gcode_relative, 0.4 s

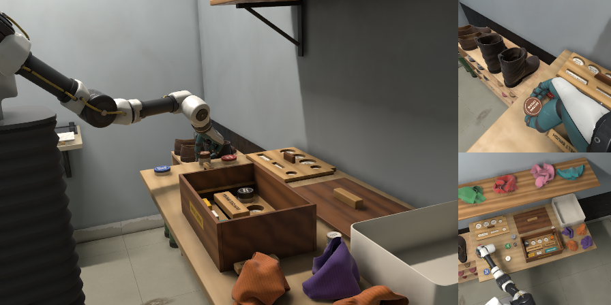R 640 -36 39, -16 39 -91, 99 11 -13, 38, tips 15 21 124, 24 73 126, 6 74 125, -10 40 63, -21 39 57. Base. Camera -71 -1401 476, 49 83 -27, 85 -52 -6

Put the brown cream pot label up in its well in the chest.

G91 G1 X-2.3 Y-8.3 Z56.1 A0.4 B0.2 C-1.4 S22.8
M100 (index) -0.5 -2.8 -1.5
M100 (middle) 0.0 -1.8 -0.2
M100 (ring) 0.1 -0.1 -4.0
M100 (little) -0.6 0.0 -1.5
